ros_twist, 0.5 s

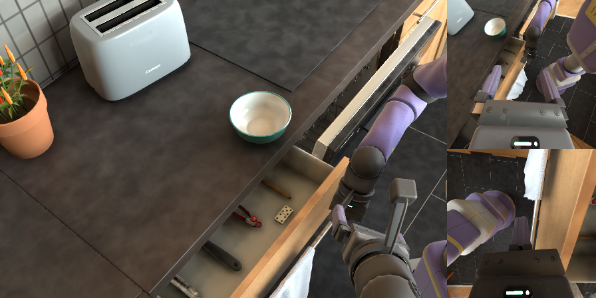R 256 -100 847, 30 30 -91, 83 -55 9, 0. L 295 69 1180, -16 -84 -52, -89 35 -28, 68. Camera 477 398 1792, 0 -62 -78, -99 10 -8

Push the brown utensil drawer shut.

right_twist: {linear: {x: 0.025, y: -0.023, z: -0.111}, angular: {x: -0.01, y: -0.05, z: 0.06}}
right_gripper: {position: 0.000}
left_twist: {linear: {x: 0.000, y: 0.000, z: 0.000}, angular: {x: 0.00, y: 0.00, z: 0.00}}
left_gripper: {position: 0.068}
